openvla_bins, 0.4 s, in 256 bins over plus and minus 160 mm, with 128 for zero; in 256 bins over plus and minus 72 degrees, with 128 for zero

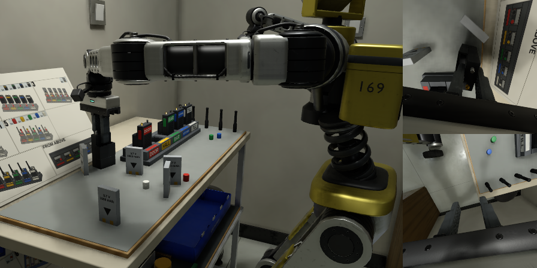R 183 -208 1232, -4 96 28, -91 -15 39, 36. L -279 10 945, -4 96 28, -82 -19 53, 19. Base. Camera 1180, 4 -96 -28

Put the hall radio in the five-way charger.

128 128 128 128 128 128 84 138 78 141 126 173 141 0 128 128 128
